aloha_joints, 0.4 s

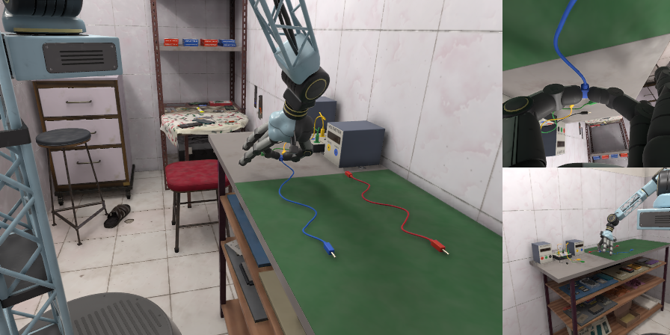R joints 84 74 53 114 130 -33 33, 544 -255 906, 21 46 -86, -79 60 12, 6, tips 0 -17 156, 30 104 172, 0 12 160, -30 98 175. Torso joints 687. Camera -100 -922 1242, 58 72 -37, 78 -62 2
[1.473, 1.290, 0.924, 1.982, 2.273, -0.568, 0.570, 0.04, 0.000, -0.017, 0.156, 0.030, 0.104, 0.172, 0.000, 0.012, 0.160, -0.030, 0.098, 0.175, 0.687]

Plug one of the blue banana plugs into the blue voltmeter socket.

[1.398, 1.230, 0.854, 1.990, 2.372, -0.387, 0.906, 0.00, 0.000, -0.009, 0.152, 0.030, 0.097, 0.176, 0.000, -0.001, 0.152, -0.030, 0.095, 0.176, 0.687]
